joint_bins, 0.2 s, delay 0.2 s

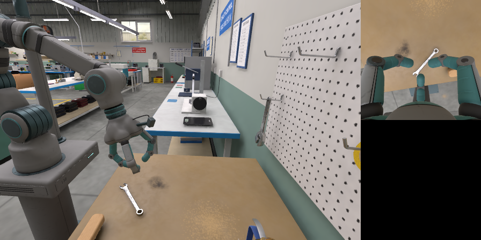R joints 3 -35 48 104 -1 47 129, 467 -98 130, 29 -3 -96, -64 -75 -17, 41, tips 0 -31 161, 26 15 161, -27 15 161. Camera 636 -570 467, -6 94 -34, 100 7 1

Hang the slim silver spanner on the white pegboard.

132 134 134 130 130 119 131 58 128 128 128 128 128 128 128 128 128
